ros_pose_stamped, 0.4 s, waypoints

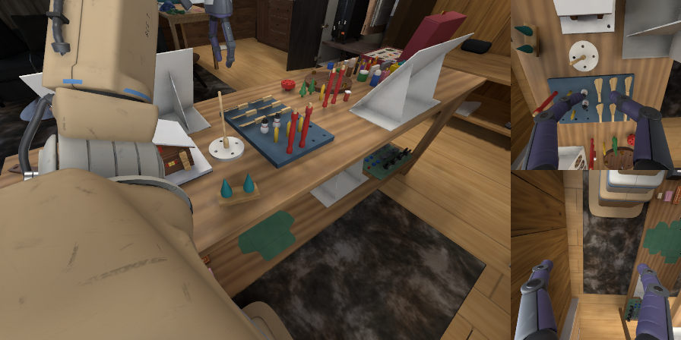R 366 -177 212, 0 0 -100, 0 100 0, 126, tips 0 -74 146, 0 74 147. L 359 611 268, 1 0 -100, 3 100 0, 40, tips 0 28 146, 0 -28 147. Base. Head 55 45. Camera 86 69 442, 40 58 -71, 82 -57 0
right_pose: {position: {x: 0.3662, y: -0.1767, z: 0.2116}, orientation: {x: 0.000, y: -1.000, z: 0.000, w: 0.001}}
right_gripper: {position: 0.1261}
right_thumb: {thumb_x: 0.0000, thumb_y: -0.0744, thumb_z: 0.1461}
right_index: {index_x: 0.0000, index_y: 0.0737, index_z: 0.1467}
left_pose: {position: {x: 0.3587, y: 0.6114, z: 0.2675}, orientation: {x: 0.015, y: 1.000, z: 0.000, w: 0.004}}
left_gripper: {position: 0.0396}
left_thumb: {thumb_x: 0.0000, thumb_y: 0.0284, thumb_z: 0.1464}
left_index: {index_x: 0.0000, index_y: -0.0278, index_z: 0.1468}
base: {forward: 0.0000, left: 0.0000, turn_left: 0.000}
head: {pan: 0.961, tilt: 0.786}

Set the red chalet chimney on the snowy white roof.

right_pose: {position: {x: 0.3666, y: -0.1768, z: 0.2114}, orientation: {x: 0.000, y: -1.000, z: 0.000, w: 0.002}}
right_index: {index_x: 0.0000, index_y: 0.0736, index_z: 0.1467}
left_pose: {position: {x: 0.3591, y: 0.6113, z: 0.2674}, orientation: {x: 0.015, y: 1.000, z: 0.000, w: 0.004}}
left_gripper: {position: 0.0393}
left_thumb: {thumb_x: 0.0000, thumb_y: 0.0284, thumb_z: 0.1465}
left_index: {index_x: 0.0000, index_y: -0.0273, index_z: 0.1468}
base: {forward: 0.0860, left: 0.0042, turn_left: 0.001}
